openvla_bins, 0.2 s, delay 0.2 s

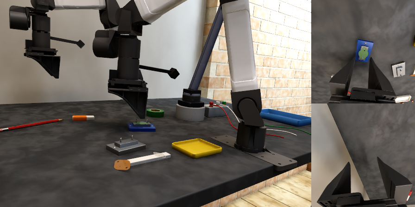R -365 -107 894, -8 98 18, 53 20 -83, 75. L -39 26 680, -8 99 15, 19 16 -97, 39. Camera 1040, 7 -98 -17

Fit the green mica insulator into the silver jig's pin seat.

128 128 128 128 128 128 255 128 135 129 129 128 128 133
